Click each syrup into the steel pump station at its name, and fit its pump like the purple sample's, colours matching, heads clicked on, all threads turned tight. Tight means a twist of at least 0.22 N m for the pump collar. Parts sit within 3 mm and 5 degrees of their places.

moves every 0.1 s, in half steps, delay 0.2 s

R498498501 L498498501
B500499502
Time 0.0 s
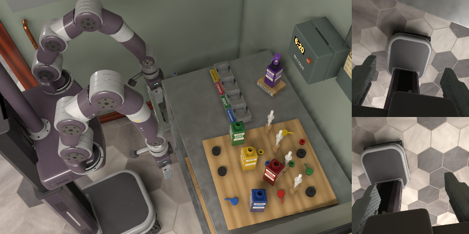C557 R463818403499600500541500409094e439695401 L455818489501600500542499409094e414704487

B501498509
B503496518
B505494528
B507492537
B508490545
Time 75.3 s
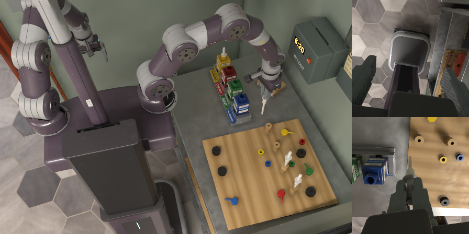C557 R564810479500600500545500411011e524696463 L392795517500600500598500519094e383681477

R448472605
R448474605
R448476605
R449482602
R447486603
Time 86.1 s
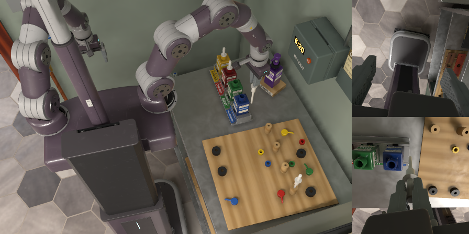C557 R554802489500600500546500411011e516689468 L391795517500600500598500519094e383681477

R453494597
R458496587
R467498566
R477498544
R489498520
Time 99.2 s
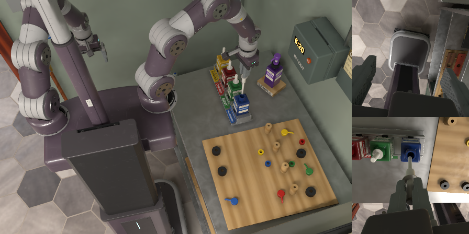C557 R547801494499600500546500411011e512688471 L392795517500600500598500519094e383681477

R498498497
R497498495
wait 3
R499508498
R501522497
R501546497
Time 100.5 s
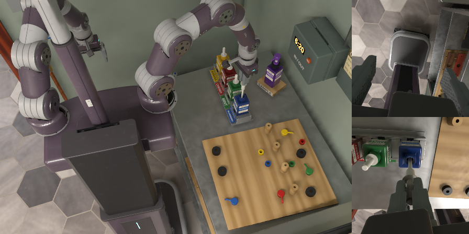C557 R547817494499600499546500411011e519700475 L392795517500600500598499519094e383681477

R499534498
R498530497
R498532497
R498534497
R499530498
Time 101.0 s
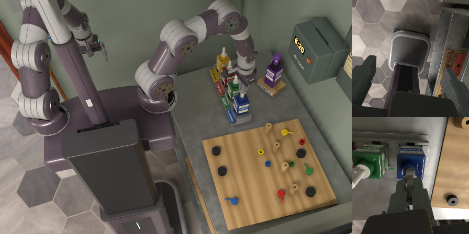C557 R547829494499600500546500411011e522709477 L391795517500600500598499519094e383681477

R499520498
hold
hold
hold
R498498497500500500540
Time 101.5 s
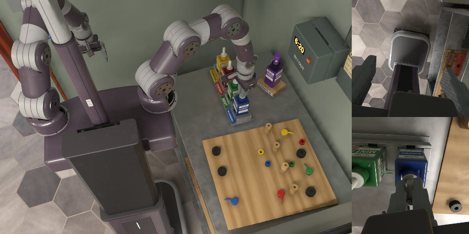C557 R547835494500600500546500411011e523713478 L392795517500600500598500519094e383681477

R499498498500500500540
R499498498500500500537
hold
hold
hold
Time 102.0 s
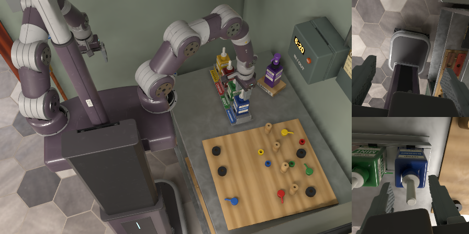C557 R547835494499600500546500411057e523713478 L392795517500600500598500519094e383681477

R498494497500498500500
R496486493500496500500
R487488482500484500500
R476498463500466500500
R463518445500448500500
R454536430500434500500
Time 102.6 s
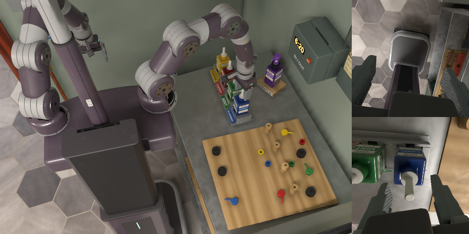C557 R545833491499600499553500415057e523711476 L392795517500600500598500519094e383681477

R449550421500424500500
R448554419500422500500e506540459 Le501500502
R447556418500420500500e511546456
R448552419500422500500e517548453
R445554419500422500500e522552450
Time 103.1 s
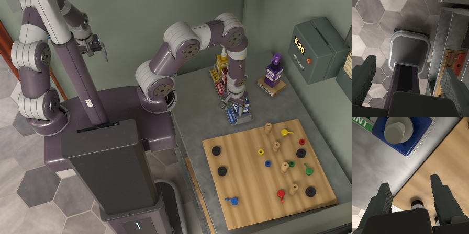C557 R534845473499600500592500462057e526719467 L392795517500600500598500519094e383681477

R450554418499422498500e515556443 Le503500501
R449554421499422498500
R452550426499428498500
R459540438499442498500
R472528456499458498500
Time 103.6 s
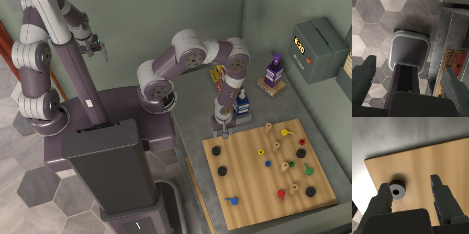C557 R521859452499600500595501531057e530734451 L392795517500600500598499519094e383681477

R485514474499476498500
hold
R496500498498498501500
hold
R500498500500500500500
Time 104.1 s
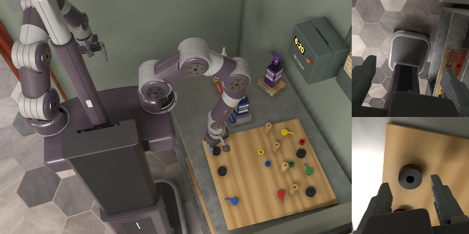C557 R516864444500600500584500555057e530738445 L392795517500600501598500519094e383681477

hold
R499498498
R497506499
R497518499
R499530498
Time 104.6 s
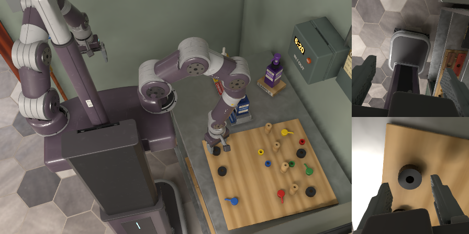C557 R516864444500600500584500555057e530739445 L392795517500600501598500519094e383681477

R499534498
R499530498
R499524498
R497514499
hold
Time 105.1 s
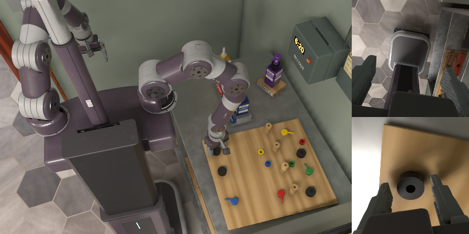C557 R516872444499600500584501555057e530747444 L392795517500600501598500519094e383681477

hold
hold
R499498498500500500478
hold
hold
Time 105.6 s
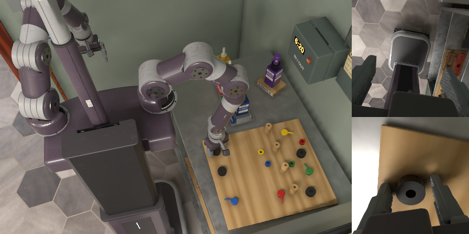C557 R516873444499600500584501555051e530747445 L392795517500600501598500519094e383681477

hold
R498492501
R499480503500498500496
R500466516500492500500
R505450536500484500500
R508444560500474500500
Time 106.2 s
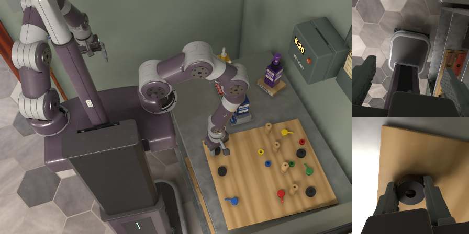C557 R516871445500600500583501556037e530744447 L392795517500600501598500519094e383681477

R510444580500464500500
R513446592503458501500
R515448596503456501500
R515450596501456502500
R513448597501456502500
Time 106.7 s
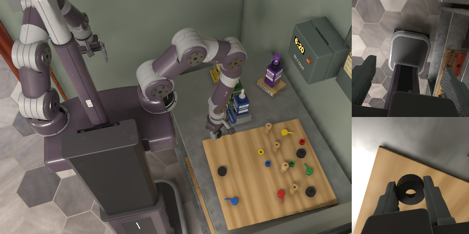C557 R518857463500600499564501576037e525729468 L392795517500600500598500519094e383681477

R514448594503458501500
R514448591502456499500
R515448593500456500500e459460540 Le501500502
R515446596500456500500e462464538
R512448595501456502500
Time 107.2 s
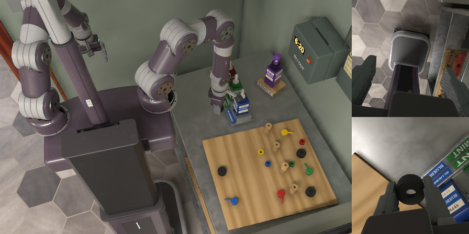C557 R522845488500600500530500595037e514717483 L392795517500600500598500519094e383681477

R513446597503456501500
R514448594503458501500
R514448594500458500500
R515448596500456500500
R513450597502456499500
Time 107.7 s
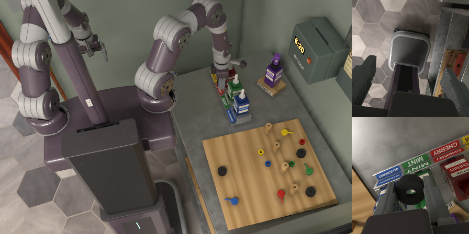C557 R525832513499600500492500600037e507710492 L392795517500600500598500519094e383681478

R513456597503456501500
R514464599500454500500
R516472598500454500500
R515478596502456499500
R511480582503462501500
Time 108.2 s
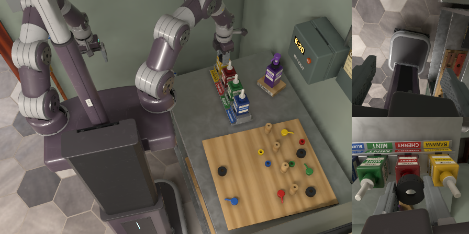C557 R529821539499600499453501588037e504713501 L391795517500600501598500519094e383681477

R507486556502474499500
R504490530502484499500
hold
hold
R498498497
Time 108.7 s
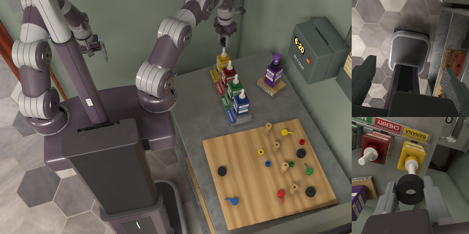C557 R531818555499600499432500573037e503720506 L392795517500600500598500519094e383681477

hold
R499504498
R499514498
R498528497
R497540495
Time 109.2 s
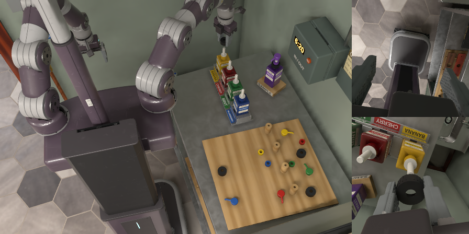C557 R531819555499600499432500573037e504721506 L392795517500600500598500519094e383681477

R498542497
R499538498
R499530498
R498524497
R498522497
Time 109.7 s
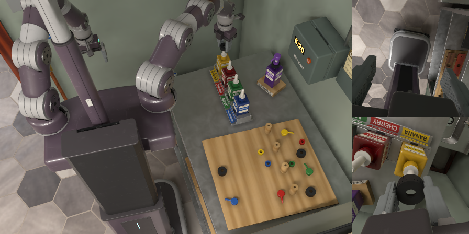C557 R531829555499600499432500573037e504729507 L392795517500600500598500519094e383681477

R498528497
R499538498
R501530502
R499524498
R498516497
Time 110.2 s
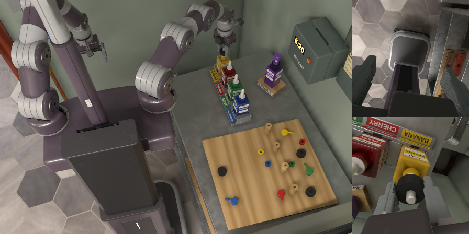C557 R531836555499600499432500573037e505737508 L392795517500600500598500519094e383681477

R497510495502524499500
R498504497502568499500
R498500497500602500500
R498500497500614500500
R498498497500614500500
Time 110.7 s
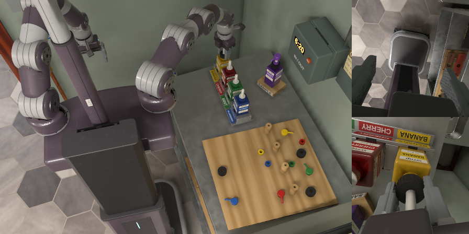C557 R531840555500600500458500591037e505739508 L391795517500600501598499519094e383681477

R496498498500614500500
R497498499501614502500
R497498499501616502500
R497498499501616502500
R497498499500616500500
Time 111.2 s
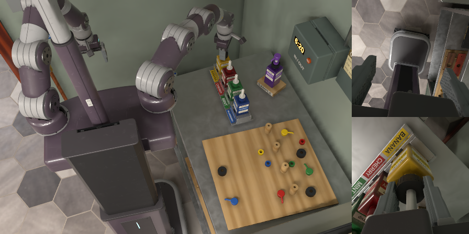C557 R531840555499600500555500584037e505739508 L392795517500600500598500519094e383681478

R498498501500614500500
R498498501501616502500
R498498501503616501500
R498498501502616499500
R498498501500614500500
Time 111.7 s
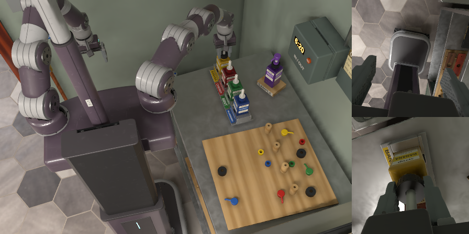C557 R531841555499600499600501496037e505739508 L391795517500600500598500519094e383681478

R499498503501614502500
R501498502502614499500
R501498502502614499500
R501498502502616499500
R501498502502614499500
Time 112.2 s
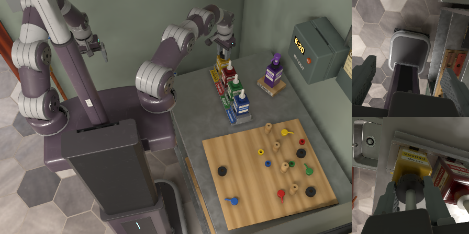C557 R531841555499600499548500412037e505740508 L391795517500600500598499519094e383681478

R501498502502614499500
R503498501502614499500
R502498499502616499500
R502498499502614499500
R502496499502616499500
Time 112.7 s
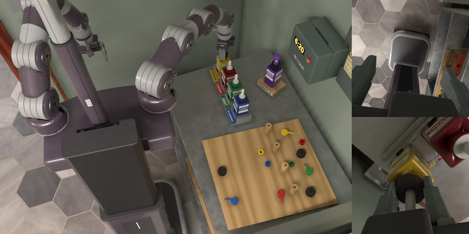C557 R531841555499600499450499413037e505740508 L391795517500600500598499519094e383681478

R502496499502616499500
R502496499500614500500
R501498497499616498500
R501496497501592497500
R501496497502546499500
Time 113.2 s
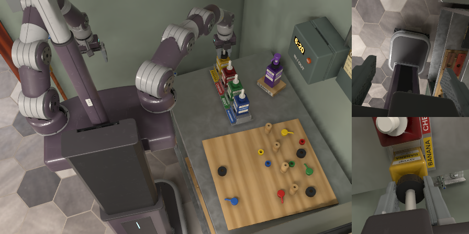C557 R531841555499600500400499498037e505740508 L391795517500600500598500519094e383681477

hold
hold
R501496497500500500510
hold
hold
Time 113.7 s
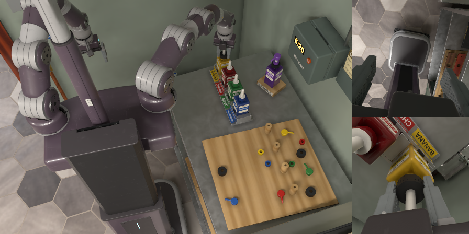C557 R531841555499600500404499529037e505739508 L391795517500600500598500519094e383681477

hold
R496498498499492498500
R496498498499454498500
R497498499500412500500
R499496498500388500500
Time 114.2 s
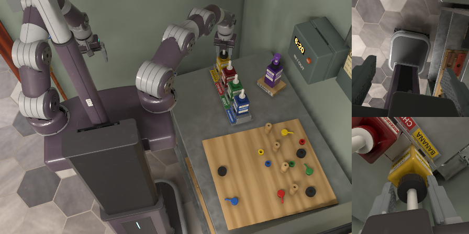C557 R531841555499600499403500524047e505740508 L392795517500600500598500519094e383681477

R498496497500384500500
R498496497500386500500
R498498497500384500500
R499498498500384500500
R497498499500384500500
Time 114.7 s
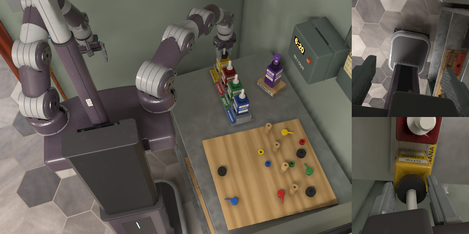C557 R531841555500600499426499433047e505740508 L392795517500600500598500519094e383681477

R496496498500384500500
R498496497500384500500
R498496497500384500500
R498498497500386500500
R498498497500384500500
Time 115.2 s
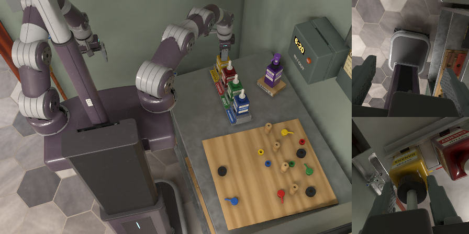C557 R531841555500600500521500402047e505739508 L392795517500600500598500519094e383681477

R498496497500386500500
R498496497500386500500
R498496497500384500500
R498498497500384500500
R498498497500384500500
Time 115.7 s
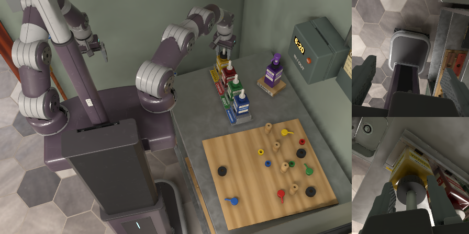C557 R531841555499600500595501468047e505739508 L392795517500600500598500519094e383681477

R498498497499384498500
R499496498499384498500
R499496498500384500500
R498498497500386500500
R498498497502386499500
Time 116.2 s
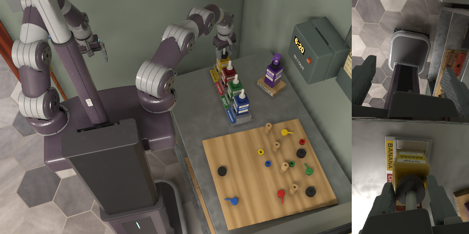C557 R531841555499600499576501565047e505739508 L392795517500600500598500519094e383681477

R498496497502386499500
R499496498500386500500
R499498498500386500500
R499498498500384500500
R498498497500392500500
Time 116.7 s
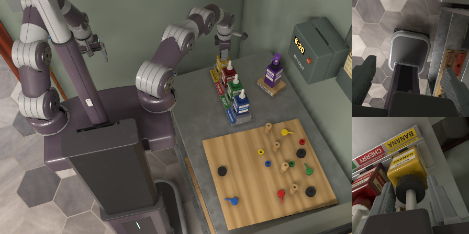C557 R531841555499600500483500599047e505739508 L392795517500600500598500519094e383681477

R498496497500432500500
R498496497502474499500
hold
R498498497500500500500
hold
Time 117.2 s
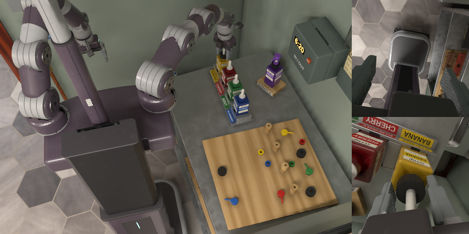C557 R531841555499600500429500570047e505739508 L392795517500600500598500519094e383681477

hold
R499496498500500500487
hold
hold
hold
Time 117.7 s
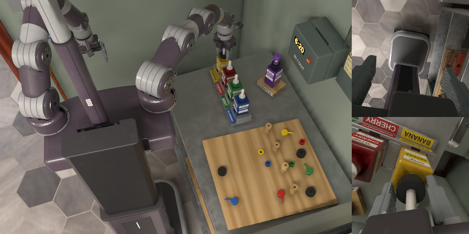C557 R531841555499600500429500570036e505739508 L392795517500600500598500519094e383681477

R498496497500508500500
R498498497500546500500
R498498497500588500500
R498498497500610500500
R498498497500616500500
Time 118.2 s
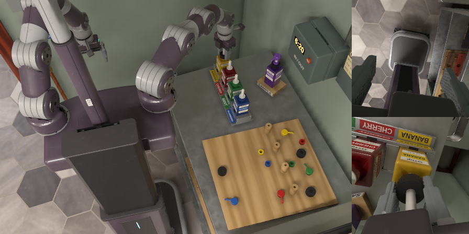C557 R531841555499600500453500588037e505739508 L392795517500600500598500519094e383681477

R496498498500618500500
R496498498500616500500
R497498499500614500500
R497498499500616500500
R497498499502616499500
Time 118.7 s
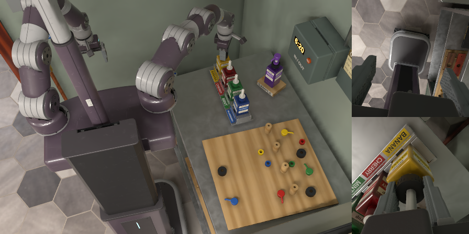C557 R531841555499600499552501585037e505739508 L392795517500600500598500519094e383681477

R497498499500618500500
R498498501500616500500
R498498501500616500500
R498498501502616499500
R499498503502616499500
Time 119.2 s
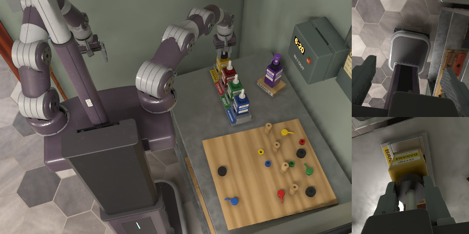C557 R531841555499600499600501499037e505740508 L391795517500600501598500519094e383681478

R499498503502616499500
R499498503502614499500
R501498502502616499500
R501498502502616499500
R501498502502616499500
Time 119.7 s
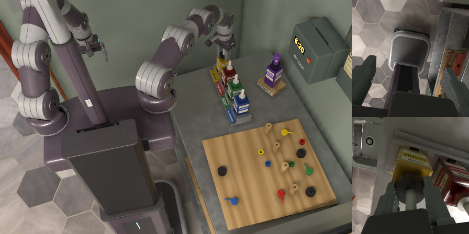C557 R531841555499600499550500413037e505740508 L391795517500600500598500519094e383681478

R501498502502616499500
R503498501502616499500
R503498501502618499500
R502498499502616499500
R502498499502614499500
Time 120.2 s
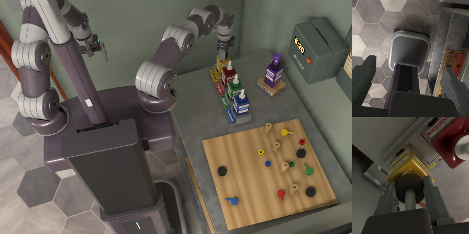C557 R531841555499600500450499413037e505740508 L391795517500600500598499519094e383681478

R502498499500616500500
R502498499500614500500
R501498497502616499500
R501498497501608497500
R501496497500570500500
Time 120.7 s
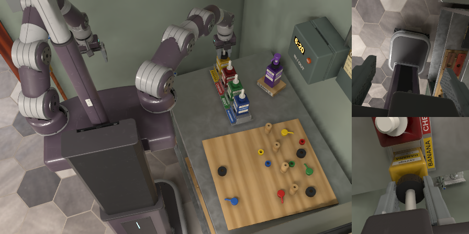C557 R531842555499600500400499498037e505740508 L391795517500600500598500519094e383681477

R501496497500528500500
hold
hold
R501496497499500498510
hold
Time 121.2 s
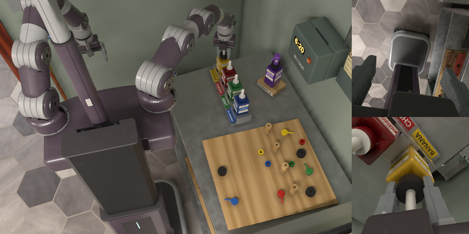C557 R531842555499600500404499529037e505740508 L391795517500600500598500519094e383681477

R498498497500492500500
R496498498500456500500
R496496498500416500500
R497496499502394499500
R499496498502392499500
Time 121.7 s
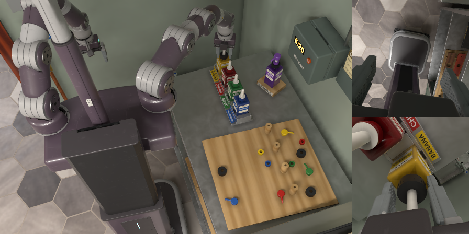C557 R531842555499600499400499500047e505740508 L392795517500600500598500519094e383681477

R498498497500392500500
R498498497500394500500
R498498497500392500500
R499496498500398500500
R496496498500434500500
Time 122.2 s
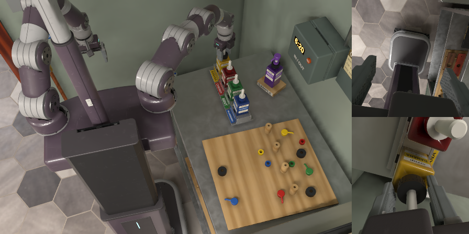C557 R531842555500600500443500418047e505740508 L392795517500600500598500519094e383681477

hold
hold
hold
R499498498500500500486
hold
hold
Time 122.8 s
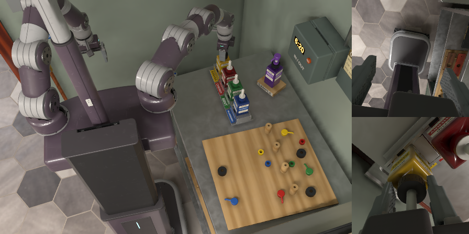C557 R531841555499600500469500405047e505740508 L392795517500600500598500519094e383681477

hold
hold
R500496500
R500496500500524500500
R500496500500566500495
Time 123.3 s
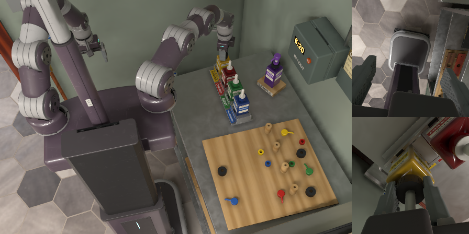C557 R531842555499600500469499405036e505740508 L391795517500600501598500519094e383681477

R500496500502598499500
R500496500502610499500
R500496500500612500500
R500496500500610500500
R500496500502592499500
